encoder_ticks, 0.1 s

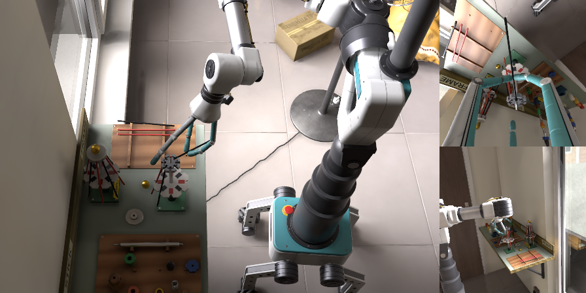R joints 99 31 -105 134 66 -68 7, 470 62 201, 27 25 -93, -24 95 18, 81, tips 0 -6 199, 8 4 200, -108 63 186. Torso joints 364. Base. Camera 421 857 1493, -3 -53 -84, -100 -5 6
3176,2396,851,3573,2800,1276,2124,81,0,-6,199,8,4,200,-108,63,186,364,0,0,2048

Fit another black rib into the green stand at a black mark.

3159,2375,829,3546,2770,1292,2130,66,0,-2,198,3,-3,197,-108,63,186,362,0,0,2048
